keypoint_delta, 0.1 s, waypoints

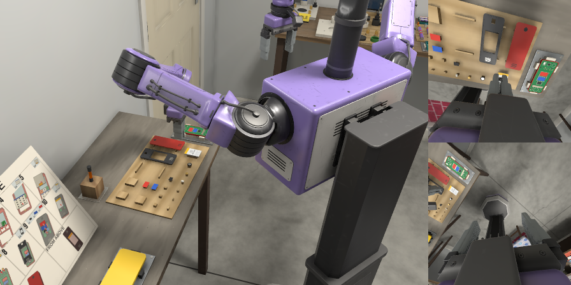R 214 605 1278, 0 100 0, 82 0 57, 94. L -94 865 1177, 0 100 -1, 27 1 96, 6. Base. Camera 962, 2 61 80, 100 -3 0

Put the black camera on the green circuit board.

R500500500500500501500500501 L500535628499500499501500509 B500500500
